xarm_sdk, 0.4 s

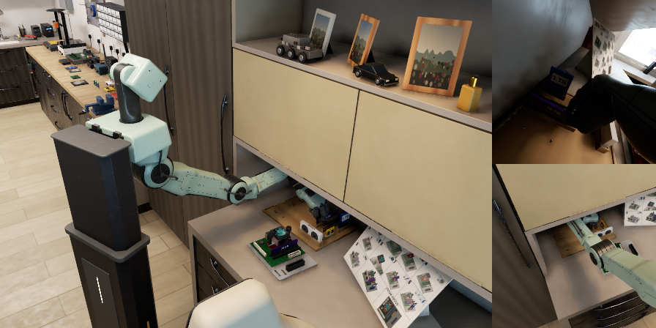R 756 -326 61, 18 -20 -96, -37 -92 13, 2, tips 20 45 148, 30 67 149, 8 66 150, -14 51 68. Base. Camera -702 -895 1148, 73 49 -47, 56 -83 1
arm.set_servo_cartesian([756.5, -326.1, 60.5, 172.6, -13.9, -20.4])
arm.set_gripper_position(13)
arm.move_thumb(19.5, 45.4, 148.5)
arm.move_index(29.9, 67.0, 149.2)
arm.move_middle(7.7, 65.6, 149.7)
arm.move_ring(-13.6, 50.9, 68.1)
base.move(0.0, 0.0, 0.0)

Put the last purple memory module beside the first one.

arm.set_servo_cartesian([733.0, -326.5, 91.8, 170.1, -19.0, -19.6])
arm.set_gripper_position(0)
arm.move_thumb(21.5, 63.5, 142.1)
arm.move_index(28.7, 59.9, 146.6)
arm.move_middle(7.3, 56.5, 145.9)
arm.move_ring(-13.6, 52.3, 67.7)
